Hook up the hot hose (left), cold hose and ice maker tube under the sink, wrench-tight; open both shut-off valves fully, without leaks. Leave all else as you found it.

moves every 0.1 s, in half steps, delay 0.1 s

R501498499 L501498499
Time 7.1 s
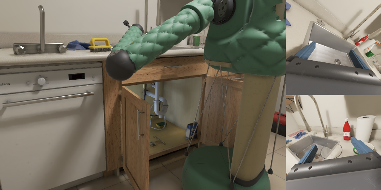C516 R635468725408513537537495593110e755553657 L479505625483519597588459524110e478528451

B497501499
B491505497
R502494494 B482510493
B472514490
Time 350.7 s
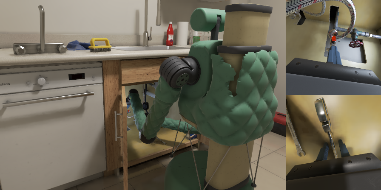C516 R509725663506600495427501432034e623671619 L463667717470579554411498454000e509662572

hold
hold
hold
hold
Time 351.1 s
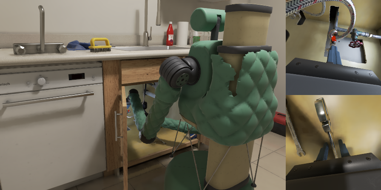C516 R509725663506600495427501432034e623671619 L463667717470579554411498454000e509662571

hold
hold
hold
hold
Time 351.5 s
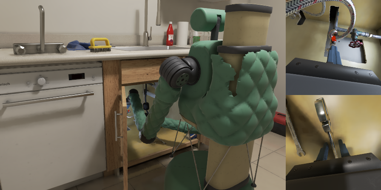C516 R509725663506600495427501432034e623671619 L463667717470579554411498454000e509662571

hold
hold
hold
hold
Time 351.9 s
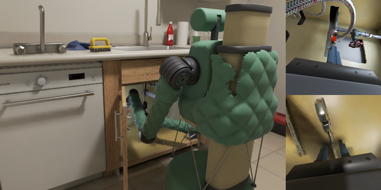C516 R509725663506600495427501432034e623671619 L463667717470579554411498454000e509662571

hold
hold
hold
hold
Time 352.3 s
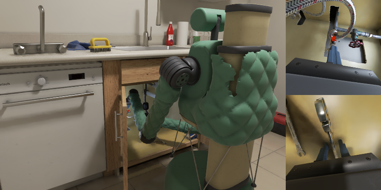C516 R509725663506600495427501432034e623671619 L463667717470579554411498454000e509662571

hold
hold
hold
hold
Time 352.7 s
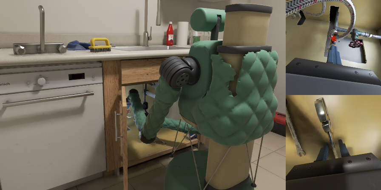C516 R509725663506600495427501432034e623671619 L463667717470579554411498454000e509662571

hold
hold
hold
hold
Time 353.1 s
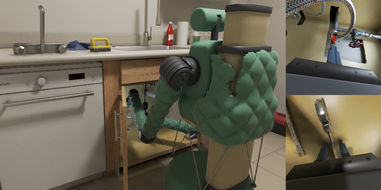C516 R509725663506600495427501432034e623671619 L463667717470579554411498454000e509662571

hold
hold
hold
hold
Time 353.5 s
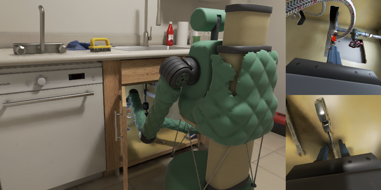C516 R509725663506600495427501432034e623671619 L463667717470579554411498454000e509662571

hold
hold
hold
hold
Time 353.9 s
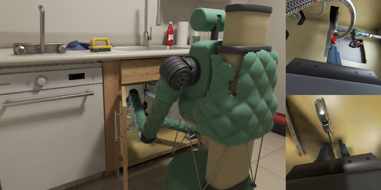C516 R509725663506600495427501432034e623671619 L463667717470579554411498454000e509662571

hold
hold
hold
hold
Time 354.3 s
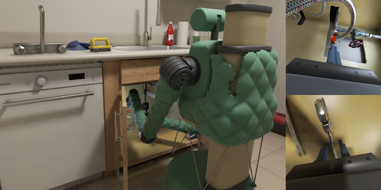C516 R509725663506600495427501432034e623671619 L463667717470579554411498454000e509662571

hold
hold
hold
hold
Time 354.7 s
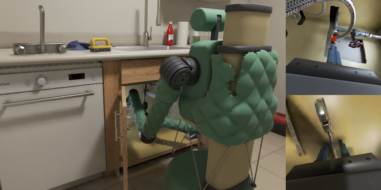C516 R509725663506600495427501432034e623671619 L463667717470579554411498454000e509662571

hold
hold
hold
hold
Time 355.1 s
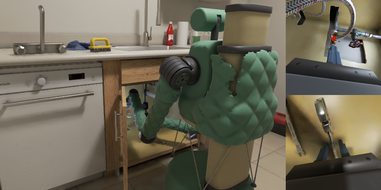C516 R509725663506600495427501432034e623671619 L463667717470579554411498454000e509662571

hold
hold
hold
hold
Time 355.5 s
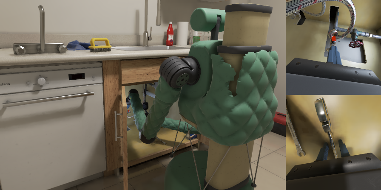C516 R509725663506600495427501432034e623671619 L463667717470579554411498454000e509662571

hold
hold
hold
hold
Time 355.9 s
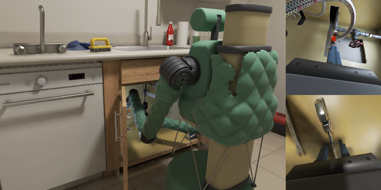C516 R509725663506600495427501432034e623671619 L463667717470579554411498454000e509662571

hold
hold
hold
hold
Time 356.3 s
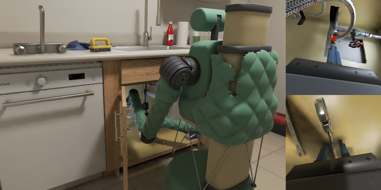C516 R509725663506600495427501432034e623671619 L463667717470579554411498454000e509662571

hold
hold
hold
hold
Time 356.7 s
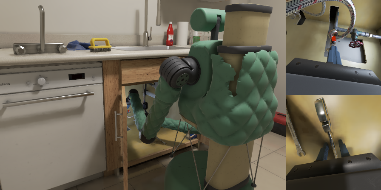C516 R509725663506600495427501432034e623671619 L463667717470579554411498454000e509662571

L498502503
L494510506
L496516507500498500500
L500514504
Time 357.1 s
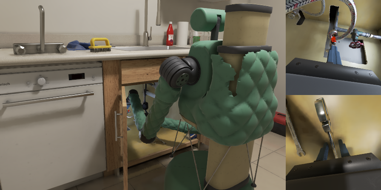C516 R509725663506600495427501432034e623671619 L462668717470579554411498454000e509662572

L506506509500502500500
L512500512500506500500
L517498518500508500500
R500498500 L518498520500510500500
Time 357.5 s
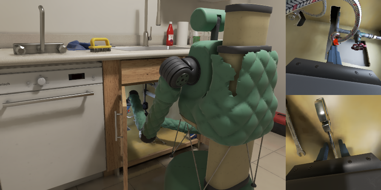C516 R509725663506600495427501432034e623671619 L464670720471579554410498456000e509662573

L513496524500508500500
L504494528502506501500
L495492535
L488492535
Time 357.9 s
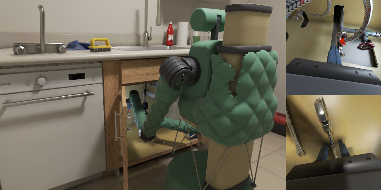C516 R509725663506600495427501432034e623671619 L466671724474579555408498460000e509660575

L485492533
L488496528
L487496525
L484496523
